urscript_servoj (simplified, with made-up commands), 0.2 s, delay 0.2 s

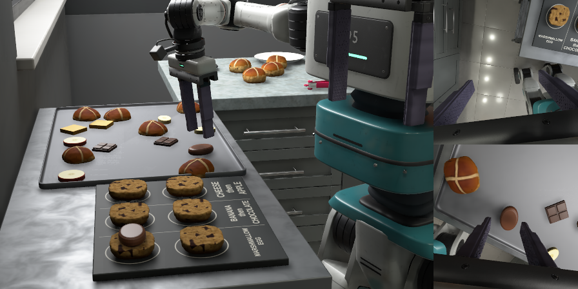R joints 84 91 -78 135 100 -100 41, 258 -357 64, -13 0 -99, 8 -100 -1, 58. L joints 134 60 -96 110 123 -112 55, 344 283 272, 0 0 -100, 0 -100 0, 128. Torso joints 367. Base. Camera 891 872 465, -46 -84 -30, -88 48 0
right: servoj([1.4737, 1.5870, -1.3544, 2.3614, 1.7459, -1.7472, 0.7105])
right: rq_move(139)
left: servoj([2.3382, 1.0482, -1.6759, 1.9215, 2.1475, -1.9512, 0.9672])
left: rq_move(0)
set_torso([0.367])
set_base([0.000, 0.000, 0.0000])

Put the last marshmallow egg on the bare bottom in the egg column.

right: servoj([1.4556, 1.6132, -1.3675, 2.3630, 1.7263, -1.7384, 0.7051])
set_base([0.000, 0.000, 0.0001])
